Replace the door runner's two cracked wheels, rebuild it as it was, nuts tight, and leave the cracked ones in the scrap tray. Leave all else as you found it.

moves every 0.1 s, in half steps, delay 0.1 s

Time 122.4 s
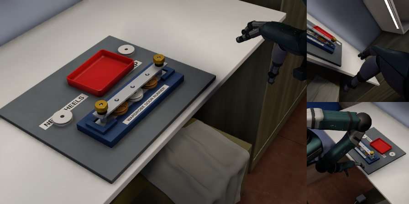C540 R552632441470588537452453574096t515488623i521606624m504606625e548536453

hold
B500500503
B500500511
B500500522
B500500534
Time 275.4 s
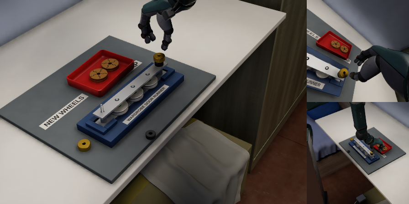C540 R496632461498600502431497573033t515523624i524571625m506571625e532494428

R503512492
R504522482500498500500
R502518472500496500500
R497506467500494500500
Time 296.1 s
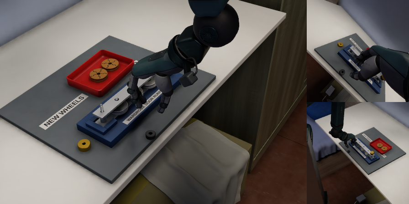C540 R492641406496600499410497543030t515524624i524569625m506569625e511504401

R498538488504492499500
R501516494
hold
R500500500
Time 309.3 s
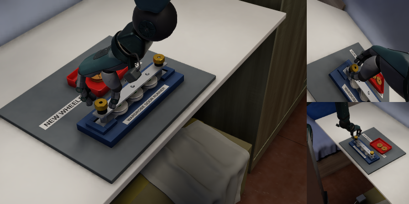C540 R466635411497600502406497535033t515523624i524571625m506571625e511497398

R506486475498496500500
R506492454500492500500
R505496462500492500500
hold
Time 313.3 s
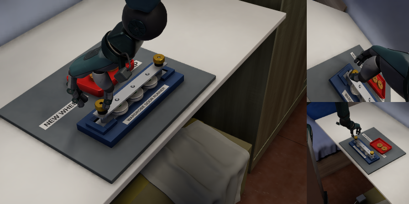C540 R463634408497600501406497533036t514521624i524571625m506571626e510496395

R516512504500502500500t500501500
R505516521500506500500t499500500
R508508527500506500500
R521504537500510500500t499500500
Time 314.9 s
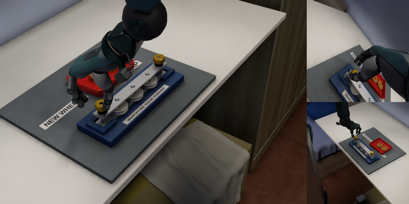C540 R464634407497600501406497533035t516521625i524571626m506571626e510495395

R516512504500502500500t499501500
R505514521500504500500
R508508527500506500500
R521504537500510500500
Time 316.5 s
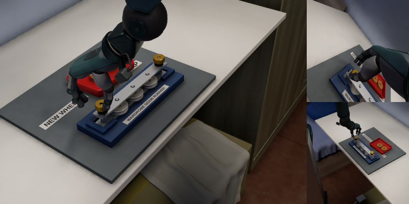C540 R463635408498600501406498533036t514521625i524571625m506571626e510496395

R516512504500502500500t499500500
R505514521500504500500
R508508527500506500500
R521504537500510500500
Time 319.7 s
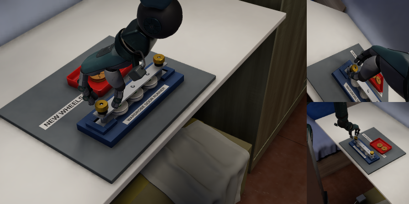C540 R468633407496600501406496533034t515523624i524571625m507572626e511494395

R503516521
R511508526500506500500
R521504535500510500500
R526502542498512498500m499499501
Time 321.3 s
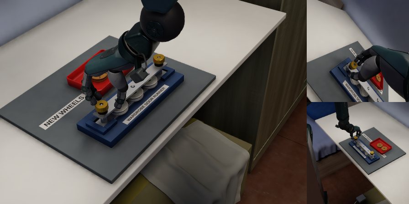C540 R470635412496600501408496538036t515523624i525575626m506572626e512497399

R483484463500490498500i499497500
R484498443500486498500
R491512462500492500500
R496520497500500500500
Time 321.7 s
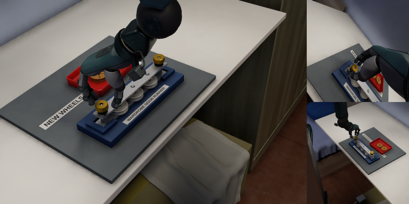C540 R468633407497600501406497533034t515523624i524571626m506571626e511494395

R503516521500504500500
R510506528500506500500
R521502537500510500500
R528502546500512500500
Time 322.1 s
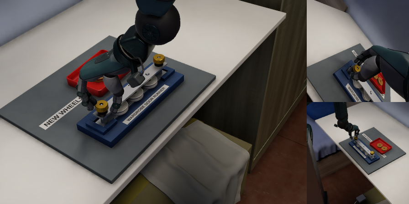C540 R468635408496600501406496534034t515523624i524571626m507572625e511497396

R511494536
R493488521
R486490510
hold
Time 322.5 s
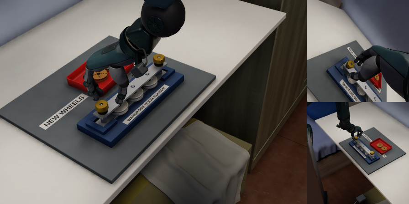C540 R469634414496600501408496539034t515523624i524571626m506571625e512496400

hold
R500498500
hold
hold
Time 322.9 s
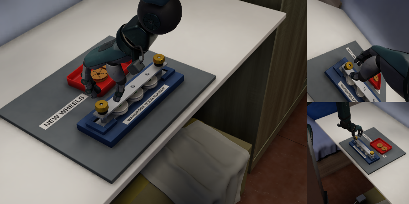C540 R469634415496600501408496539034t515523624i524571626m506571625e512495400

hold
hold
hold
R494498459500492500500
R490500428500484500500
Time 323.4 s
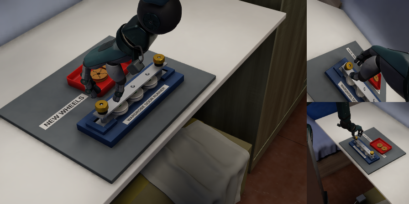C540 R468634414496600501408496539034t515523624i524571626m506571625e512495400

R493508447
R499518490500498500500
R503516519498504500500
R508508527498506500500
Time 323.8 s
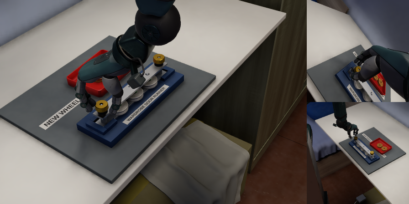C540 R467635406496600501406496533034t515523624i524571626m506572625e510497396

R521502537500510498500
R528502544500512498500
R512490528500506500500
R494482501500500500500
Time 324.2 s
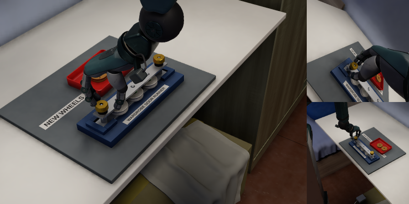C540 R469635411496600501407496537036t515523624i526574626m506572626e511497399

R484486468500492498500i498497499
R484498443500486498500
R489510462i500501500
R496518497500500500500i500501500
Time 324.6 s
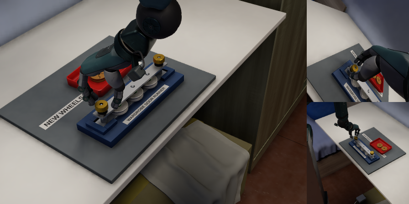C540 R468633406497600501406497533033t515523624i523570625m506571625e511495395

R505516523498506500500
R510508528500508500500
R521502535500510500500
R528502546500512500500
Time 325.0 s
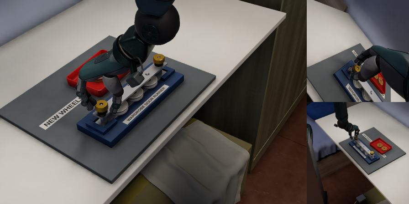C540 R468635408496600501406496535035t515522624i523571625m508573625e511497397

R513496538
R493488523
R486490510500500498500
R494494503
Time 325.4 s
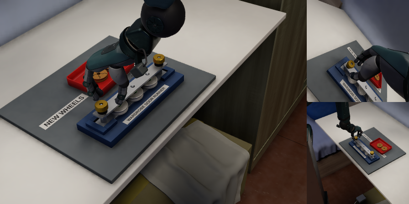C540 R469634414496600501408496539034t515522624i524572625m506571625e512496400

hold
hold
R500500500
hold
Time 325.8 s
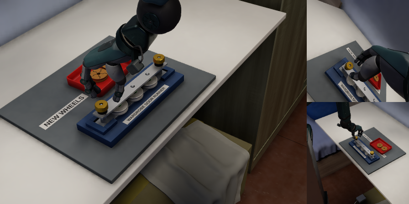C540 R468634414497600501408497539034t515522624i523571625m506571625e512495400

R495504491500498500500
R487510480500494500500
R485512476504486499500
R490508482515476496500
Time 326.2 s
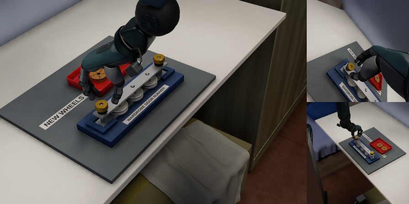C540 R467635412497600501407497536034t515522624i523571625m506571625e511497398

R497502492521470495500
R499502496523468495500
R501502496525468495500
R501502494527468498500
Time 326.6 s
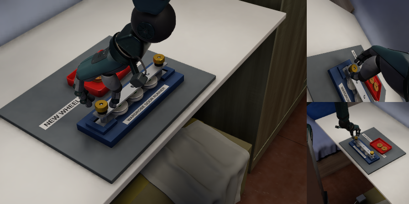C540 R466636411499599515401497516034t515522624i523571625m506571625e510498396

R501502494526468500500
R501504494526468500500
R503506496522476501500t500503499m500498499
R502510498t501513497i500495499m500494498
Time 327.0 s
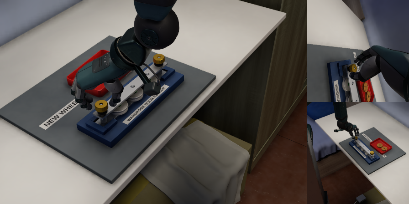C540 R466636410494594533400497492034t515523624i523571625m506571625e509499395

R500510500502496500500t500504499i500499500m500498499
Rt501513497i500494499m500494498
R498502500500500500500t502521494i499490498m500491497
Rt503525491i499488497m500489496
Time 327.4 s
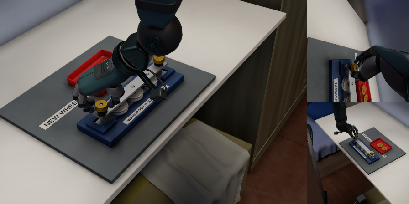C540 R466637410493593536401497489025t515528623i523569625m506567624e509501395

R498500500t503526491i499489497m499488496
Rt503526490i499489497m499488496
R496500499494506499500i498489497
R495500503484518500500
R495500505476528501500
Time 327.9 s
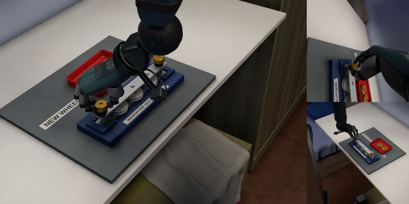C540 R466637410494594533400497492019t515531623i524565624m505565624e509500395

R495500505472534500500
R497500506471534502500
R499500506473534502500
R499500506475534505500
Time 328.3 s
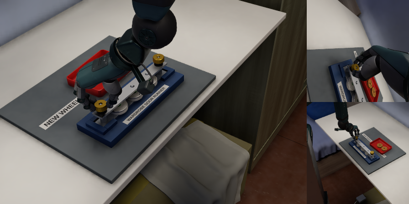C540 R466637410499599516401496515019t511531623i523564624m506566624e510499396

R499500508475534507500t509526490m500487495
R501502508477534509500
R503502506477534509500
R503502506477534509500t511526490m499486495
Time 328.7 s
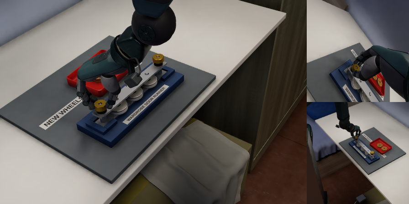C540 R466637410496600500407496538019t510531623i524564624m506566624e510499398

R503502506476534511500
R503502506478534513500
R505504507478534515500t512526490
R505504507479534517500
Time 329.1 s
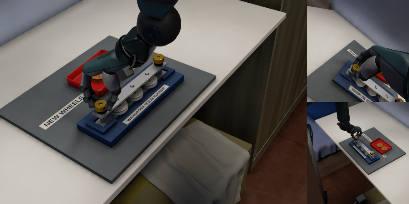C540 R466637410488598488417497556019t510531623i524564625m506566624e511500399

R505504507479532519500
R505504507482526516500t513526489
hold
R501504504496506501500t514527489i498489496
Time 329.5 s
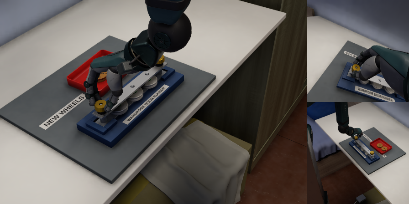C540 R466637410473594479431496572019t510531623i524564625m506566623e511502400

hold
hold
R502504502t508514496i499495498m500493498
Rt499500500i499500500m500499500
Rt500498500i500502500m500502500
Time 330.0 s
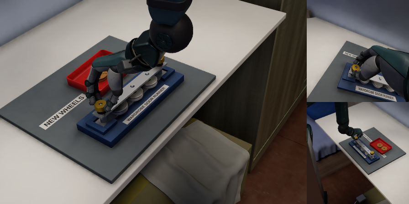C540 R466637411472593478432497573019t510531623i524564625m506566623e511502400

Rt500497500i500505500m500504500
Rt503493500i500507500m500507501
Rt505491501i500507500m500507501
Rt505493501i500504500m500502501
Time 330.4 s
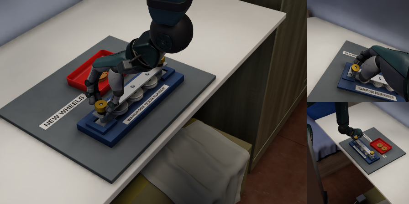C540 R466637411472593478432497574028t510527623i524569625m506570624e511503401

Rt503497501i500501501m500500501
R500498500
hold
R500488500502498500500
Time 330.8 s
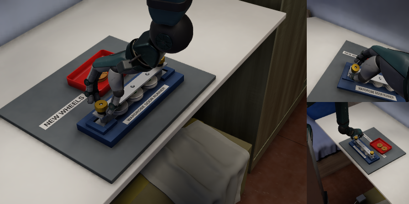C540 R466637411472593478432497574038t514520624i524573626m506573625e511503401

R502474498
R502462498506494499500t501489500i500512500m500512500
R506458497510488497500
R511460493515482496500
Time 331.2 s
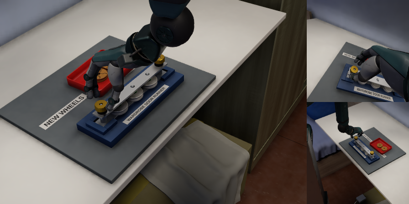C540 R467632411473594480430495571047t515516624i524578626m506578625e512496400

R516462490517480496500t500496500
R520464489519480497500
R524466489520478499500
R528470488522478499500
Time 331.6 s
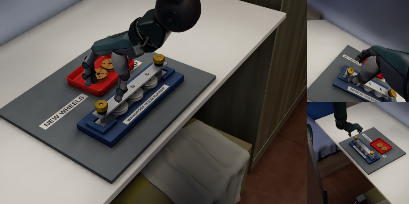C540 R470625410477596487422490562060t515509624i524584626m506584625e513490399

R530474486522478499500
R532480484520480499500
R535484483520482501500
R537494483518484501500
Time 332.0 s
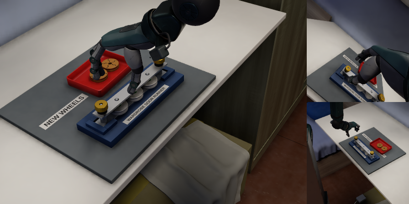C540 R477619407479598500413481545060t515509624i524584626m506584625e515485397

R534504485516486500500
R524510489512490502500
R511508495
hold
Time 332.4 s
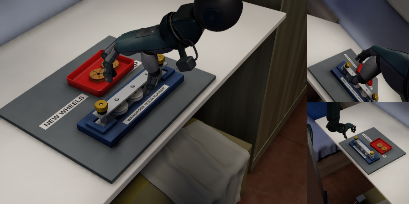C540 R483619405477597508410476536060t515509624i524584626m506584625e514487397

R500500500
hold
hold
hold
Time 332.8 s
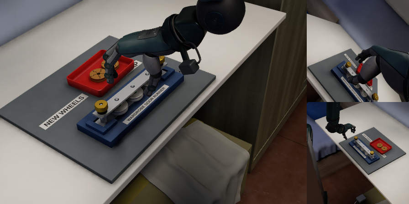C540 R483620405477597509410476535060t515509624i524584626m506584625e514488397

hold
hold
hold
hold
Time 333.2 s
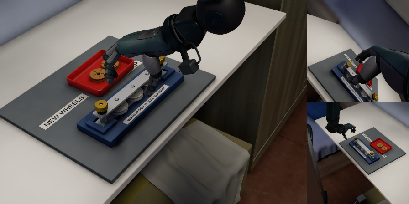C540 R483620405477597508410476535060t515509624i524584626m506584625e514488397

done
